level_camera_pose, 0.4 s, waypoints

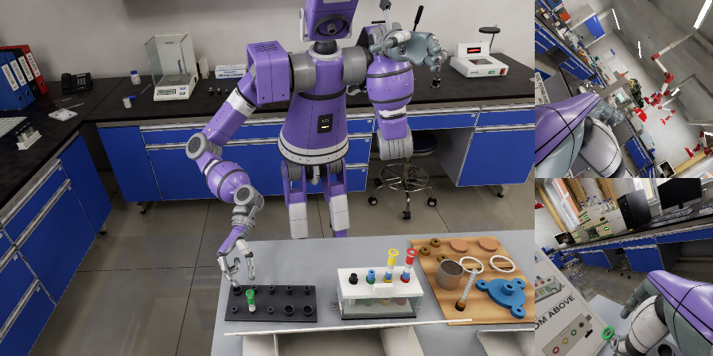R -110 716 573, 37 57 -73, -89 1 -45, 15, tips 15 26 124, 15 68 126, 6 43 74, -10 40 66. L 251 202 687, -58 -7 -81, -81 4 58, 96, tips 15 12 123, 21 -106 124, 4 -106 125, -13 -107 122. Base. Camera 1670, -4 58 82, 100 7 0
R473679393537557427411501455015t500500500i500500500m500500500r500500500 L563551422442493419419504558096t500500500i500500500m500500500r500500500 B500500500

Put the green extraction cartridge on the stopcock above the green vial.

R476692387537557427411501455015i500498500
